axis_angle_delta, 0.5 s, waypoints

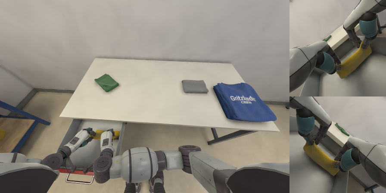R 313 241 757, 32 3 -95, 93 18 32, 3, tips 23 43 154, 29 66 156, 6 67 155. L 319 378 757, 32 -8 -94, -90 30 -33, 0, tips 22 -47 154, 29 -70 155, 5 -66 154. Base. Head 0 55. Camera 154 0 1488, 57 0 -82, 0 -100 0

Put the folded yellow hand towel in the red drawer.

right position: -3.6 0.1 -3.6; rotation: -0.01 0.97 0.22 1.7; gripper: 0.0; thumb: 0.3 3.8 -1.7; index: -0.1 -2.7 -1.3; middle: 0.0 -1.2 -0.7
left position: -3.5 0.2 -3.6; rotation: 0.19 0.98 0.04 1.9; gripper: 0.0; thumb: 0.4 -3.8 -1.8; index: 0.0 2.4 -1.1; middle: 0.1 1.1 -0.6
base: 0.0 0.0 0.0
